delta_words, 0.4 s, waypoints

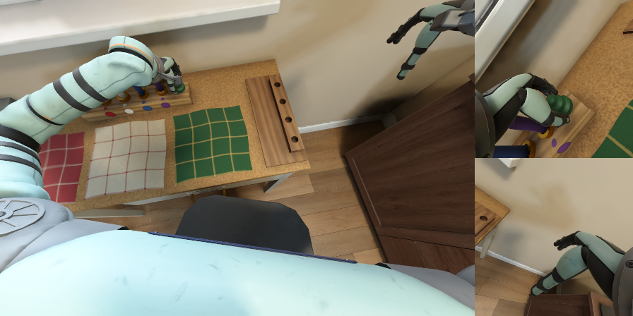R 330 275 315, 0 100 0, 12 0 99, 81, tips 13 -10 103, 18 89 104, 3 90 105. L -206 427 394, 1 100 5, -1 5 -100, 44, tips 12 -11 105, 18 -67 105, 4 -68 105. Base. Head 7 59. Camera 1259, -3 95 31, 100 3 0

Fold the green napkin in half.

R right 0 tipaway 0 L right 3 up 43 near 6 tipnear 1 tipleft 1 open 1t500500500i500499500m500500500 B500500500
